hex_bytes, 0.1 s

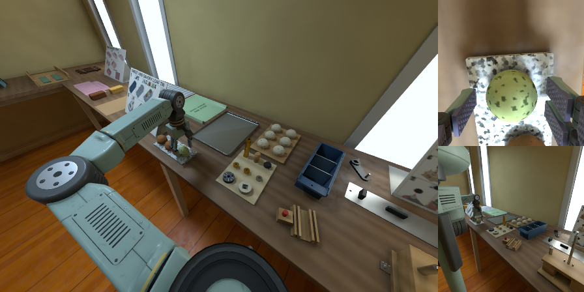R -171 482 503, 0 100 0, -67 0 -74, 70. Base. Camera 533, 0 68 73, 100 0 0

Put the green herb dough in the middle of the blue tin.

800800800800800800A38800800800
